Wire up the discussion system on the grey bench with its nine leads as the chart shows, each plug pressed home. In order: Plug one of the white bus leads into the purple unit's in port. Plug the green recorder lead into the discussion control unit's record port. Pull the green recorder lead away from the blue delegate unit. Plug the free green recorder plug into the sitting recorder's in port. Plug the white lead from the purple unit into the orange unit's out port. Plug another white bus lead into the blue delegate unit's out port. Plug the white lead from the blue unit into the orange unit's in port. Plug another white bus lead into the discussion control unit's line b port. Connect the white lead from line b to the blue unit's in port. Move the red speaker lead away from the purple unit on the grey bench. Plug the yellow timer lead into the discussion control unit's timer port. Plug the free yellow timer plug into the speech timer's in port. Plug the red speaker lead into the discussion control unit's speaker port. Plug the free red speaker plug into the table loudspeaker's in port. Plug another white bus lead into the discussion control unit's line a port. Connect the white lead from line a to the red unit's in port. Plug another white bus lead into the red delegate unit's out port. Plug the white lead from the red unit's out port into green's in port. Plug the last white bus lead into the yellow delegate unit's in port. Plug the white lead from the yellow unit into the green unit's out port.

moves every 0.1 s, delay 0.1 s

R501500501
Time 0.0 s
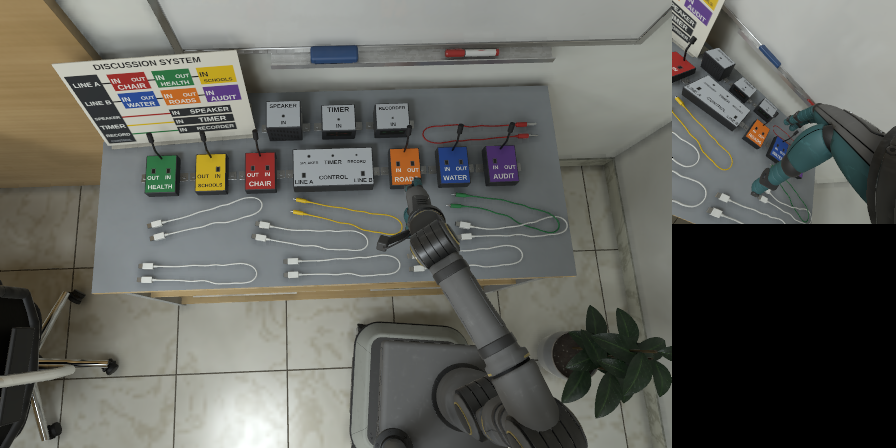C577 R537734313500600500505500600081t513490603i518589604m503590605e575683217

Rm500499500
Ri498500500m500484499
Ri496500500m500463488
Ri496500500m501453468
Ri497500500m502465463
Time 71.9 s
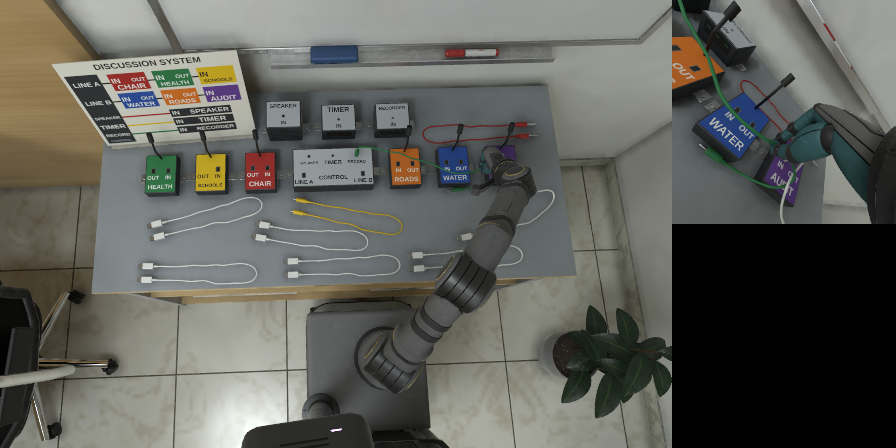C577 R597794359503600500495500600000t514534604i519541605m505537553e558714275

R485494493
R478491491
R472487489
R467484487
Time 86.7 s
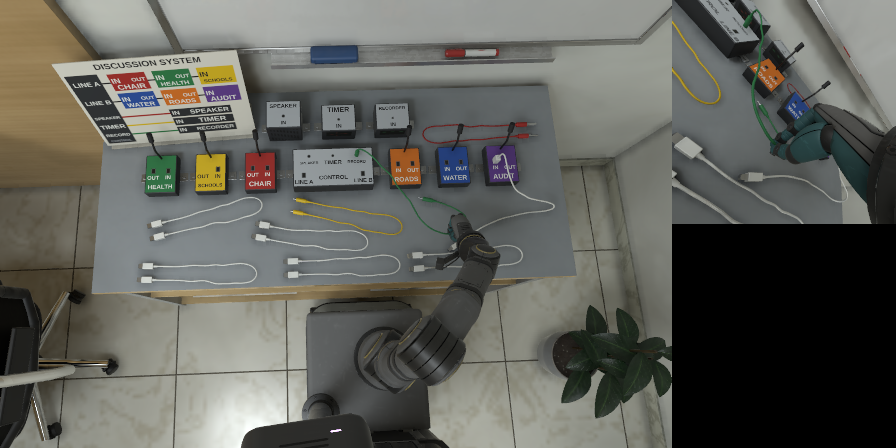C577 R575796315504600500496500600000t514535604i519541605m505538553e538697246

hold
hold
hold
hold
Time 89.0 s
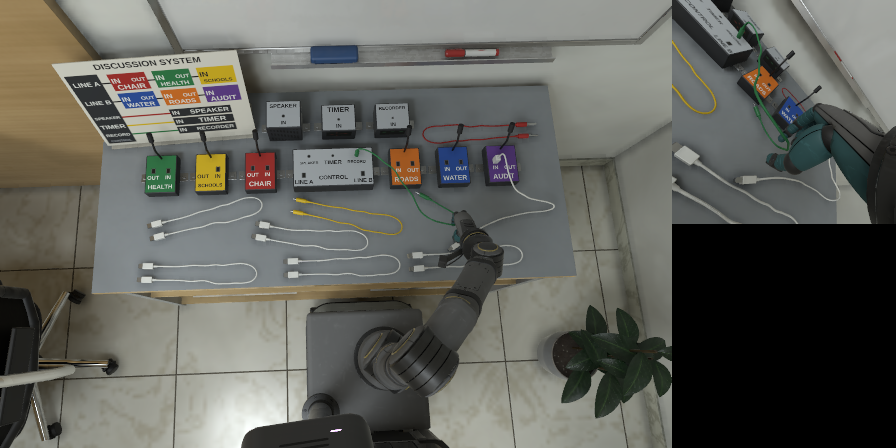C577 R574787316500600501499499600012t513522604i513556605m505537562e534697241

R493526540502514517500
R495535544503515517500
R496538544504516517500
R496538543504516517500
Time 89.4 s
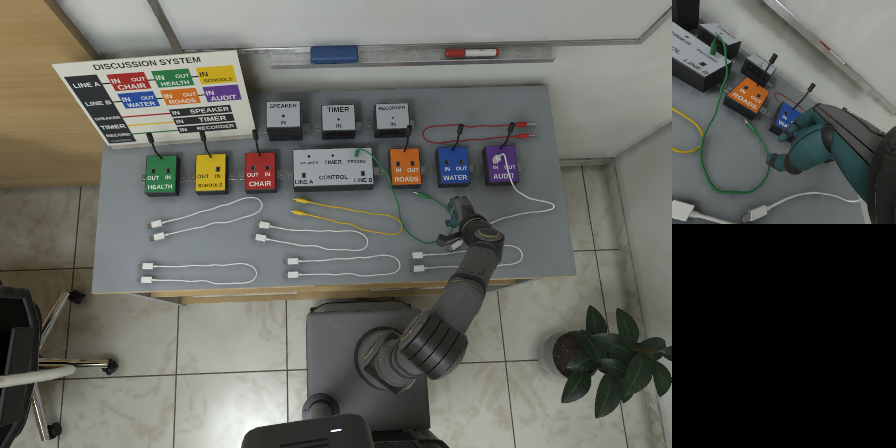C577 R571791327481598504515498599012t513522604i513556605m505537562e540698250

R497534538503514515500
R498528531503511512500
R499520521502508509500
R500513512502505505500
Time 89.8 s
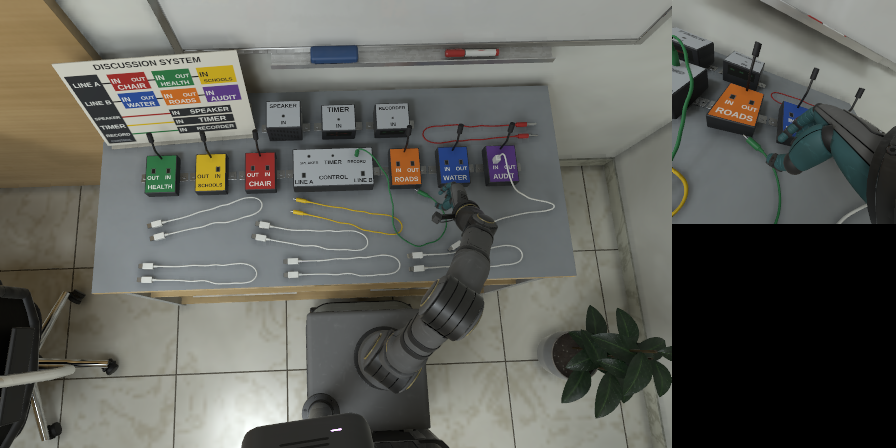C577 R569802341464593512532500595012t513522604i513556605m505537562e549705264

R500507506
R500503502501501501500
hold
hold
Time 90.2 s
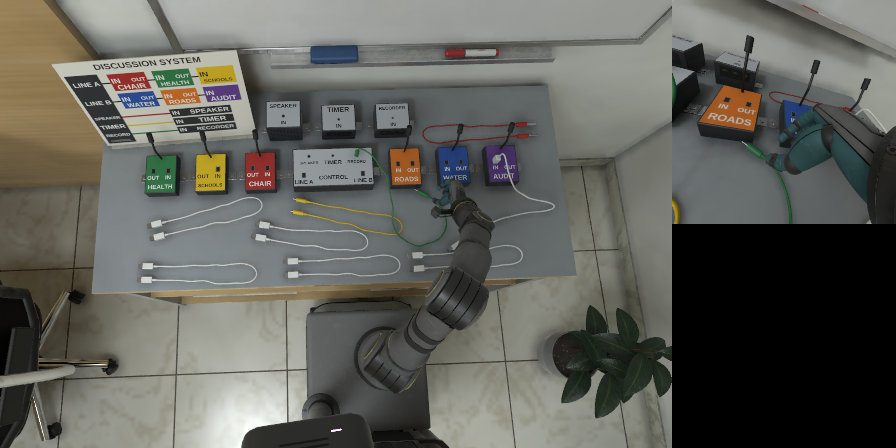C577 R569806344461591515536500593012t513522604i513556605m505537562e552707268

hold
Rt500498501i500504501
Rt500489502i500513502
Rt500478501i500524500
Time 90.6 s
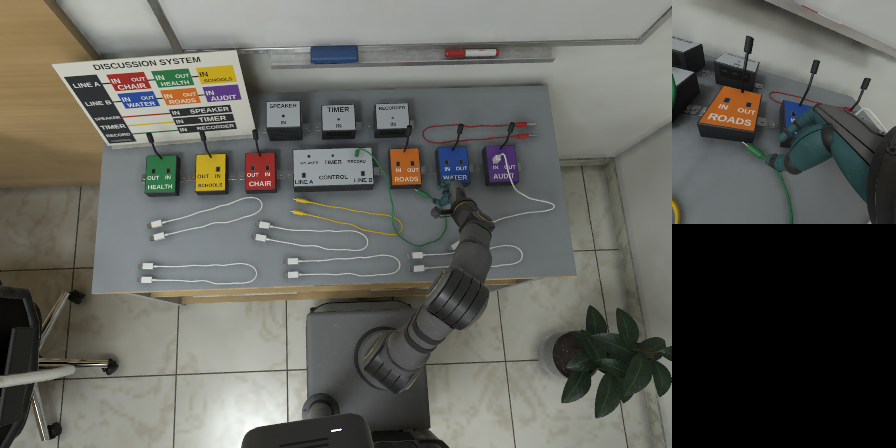C577 R569806344460590515536500593015t512520605i512559606m505537562e552707268

Rt500473499i500526498
Rt500478497i500519497
hold
hold
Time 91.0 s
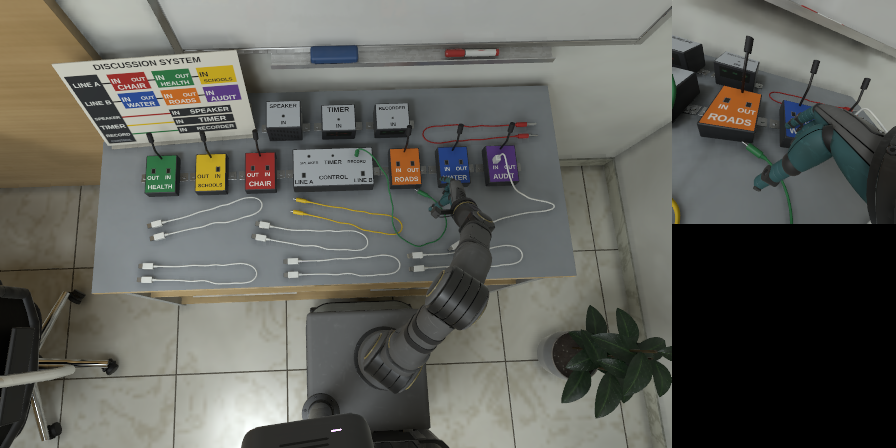C577 R569806344460590515536500593057t512493604i512587604m505537562e552707268

hold
R501492500t500505501i500499501
R501485500t500509499i500493501
R502485500t500512495i500489496
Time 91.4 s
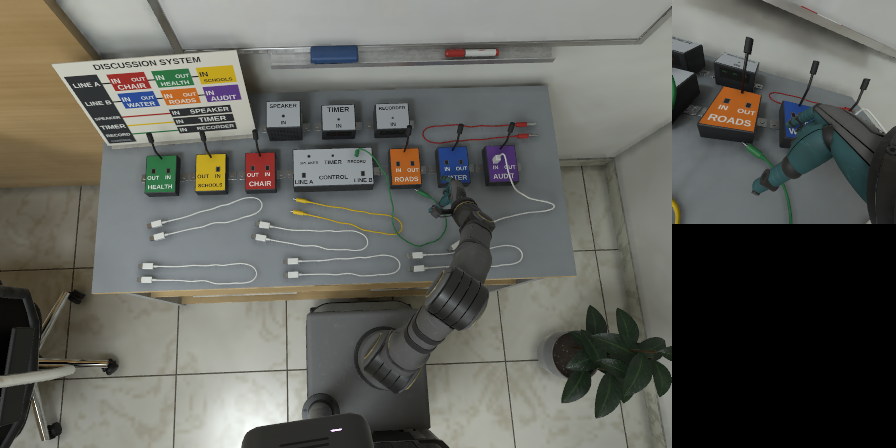C577 R569805344460590515536500593057t512493604i512587604m505537562e552707267

R502494499t500513488i500486489
R501507500t501511488i501488487
R500516501t501511492i501491491
R498517501t501511496i501490496
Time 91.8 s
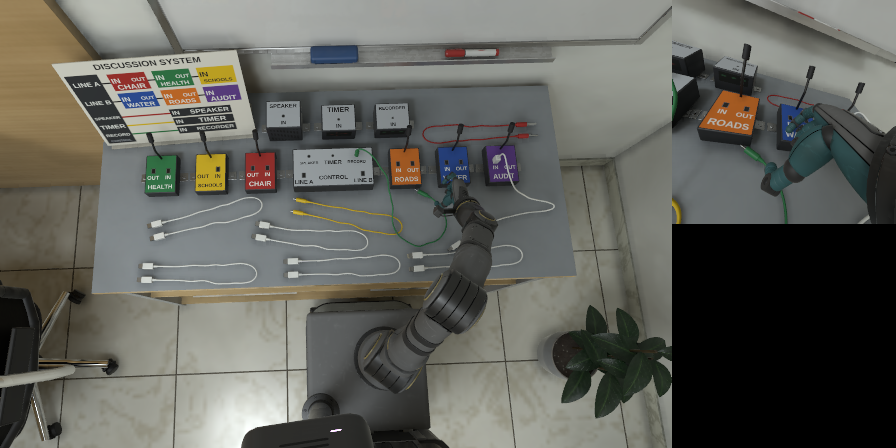C577 R569803344460590515536500593032t513509593i513569593m505537562e551706266

R499512501t501509498i501491499
R499506500t500504499i500495500
Ri501495500
hold
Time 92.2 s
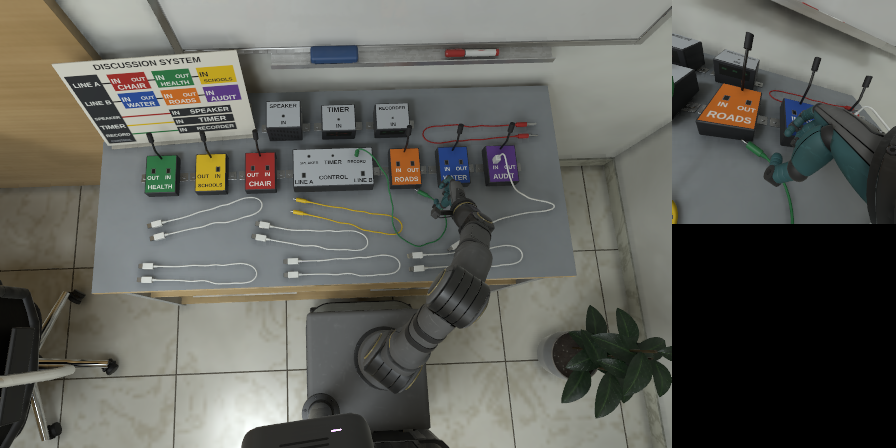C577 R569807344460590515536500593018t514518590i514560592m505537562e553708268

Rt500501500
Rt501503500i500499500
Rt501502500
R500500501500501500500t500503499i500496499m500500499
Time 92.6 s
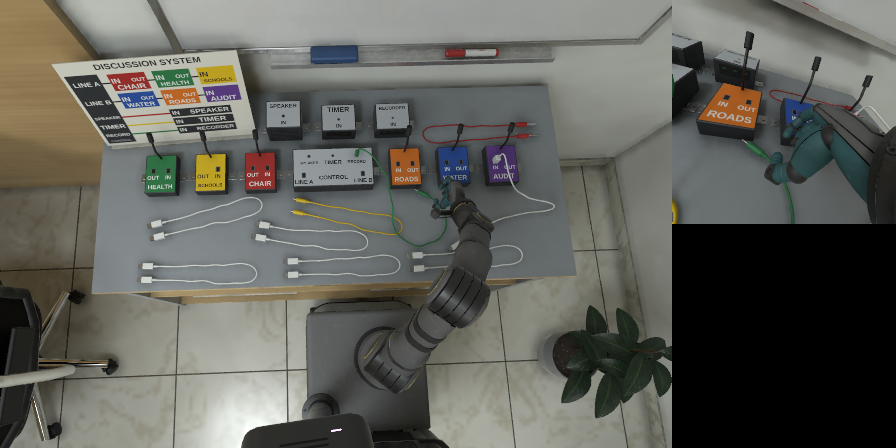C577 R569808344460590515536500593015t514520590i515557591m505537562e553708268

R496504503499502500500t500501500i500499500m499500500
R491508505499504499500t500504499i500496499m500500499
R486514507500506499500t500500501i500502501m500500501
R484518508500507500500
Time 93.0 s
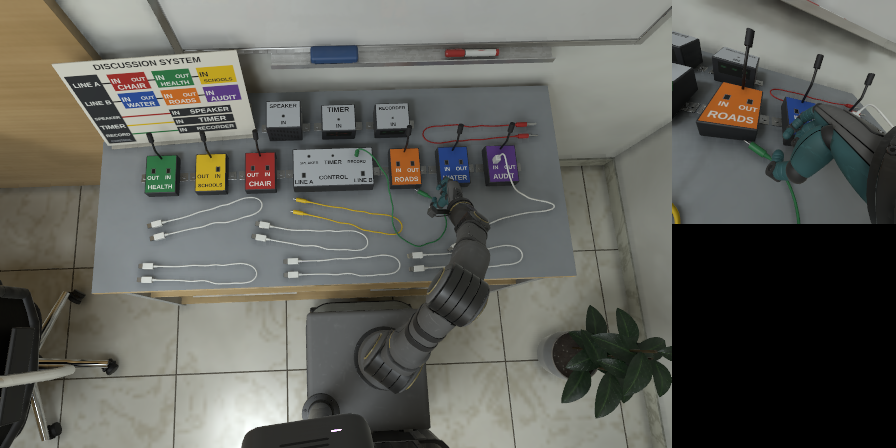C577 R567809345461591516539500592010t514523590i515554591m505537562e553708269

R485523508500508500500
R487525506500507500500i500501500
R492523504
R497519502
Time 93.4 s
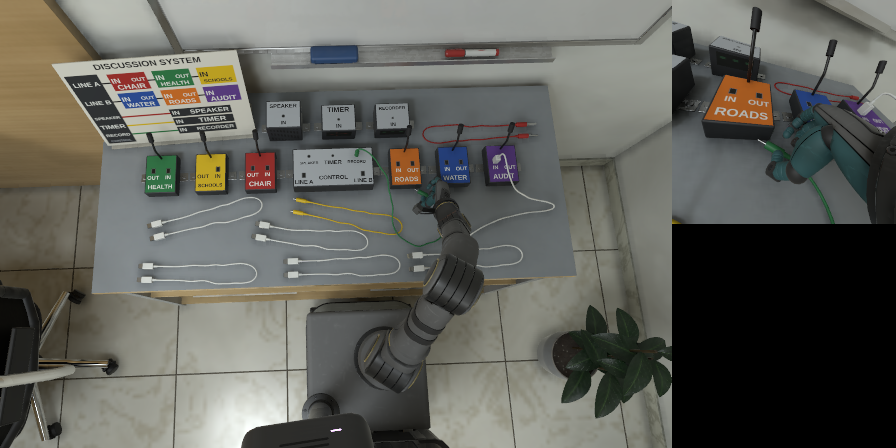C577 R562817348462591519546500589012t514522591i515557592m505537563e552711274

R499513501
R500508500
R498503496
R496501492
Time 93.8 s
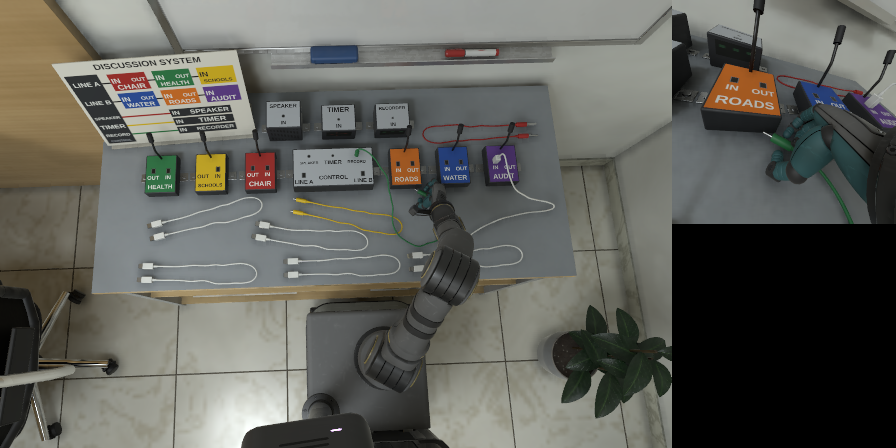C577 R562822348463591520547500588012t514522591i515557592m505537563e551713278

R494500489
R494500489
R495500492
R498499496
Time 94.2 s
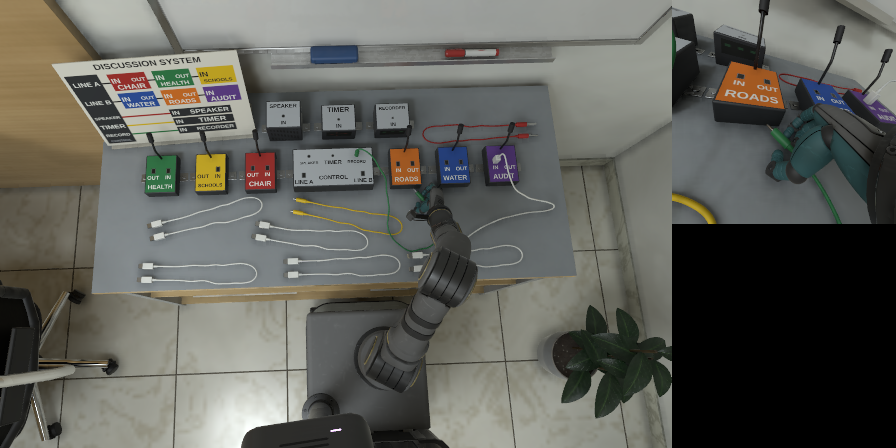C577 R560822345463591520547500588012t514522591i515557592m505537563e550712277

R500494499
R503487500
R511477497502500505500
R519472495505500509500
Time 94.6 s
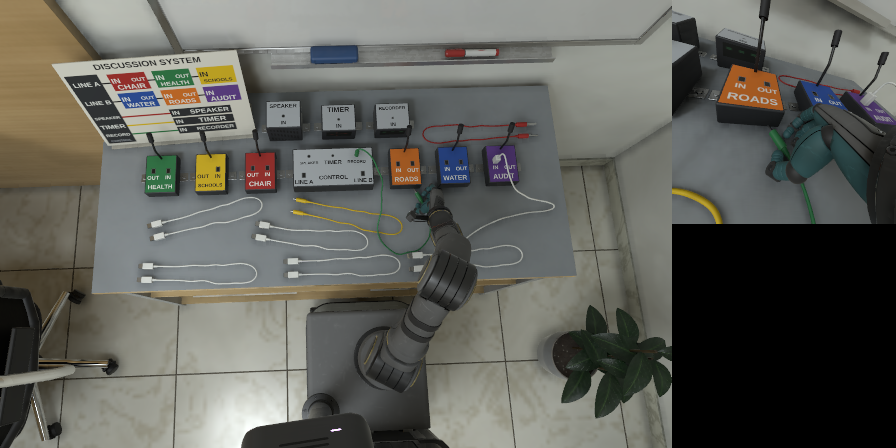C577 R560819344463591520547500588013t514522591i515557592m505537563e549711275

R524474492506500511500
R522482493505500510500
R516491494504500508500
R510498497
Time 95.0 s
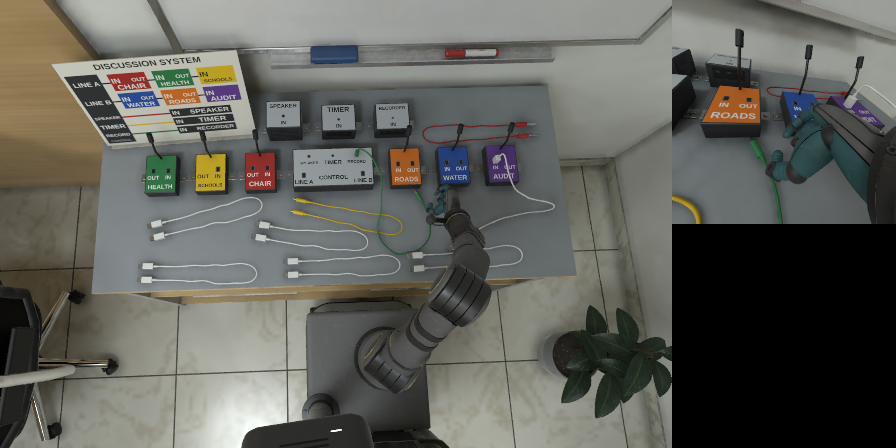C577 R567811342452584526547500588013t514522591i515557592m505537563e554708269

hold
R502501500500500501500
hold
hold
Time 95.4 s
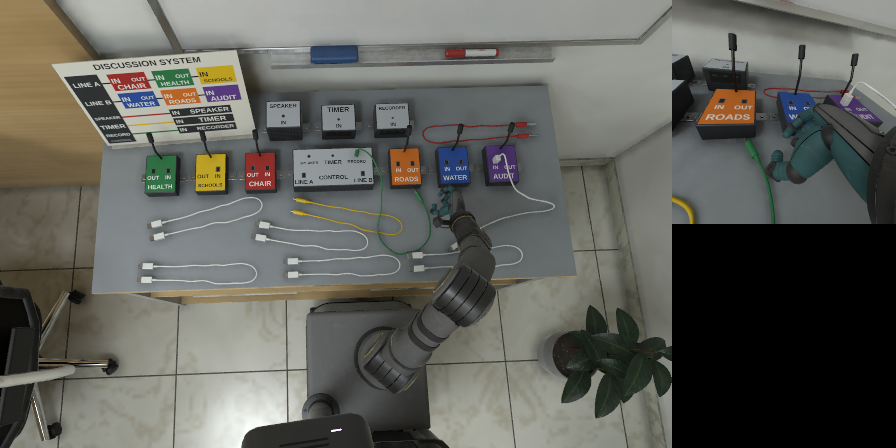C577 R569811341450582527547500588013t514522591i515557592m505537563e556709269

hold
R497502501500505500500
R494505501501511500500
R491508501501518500500
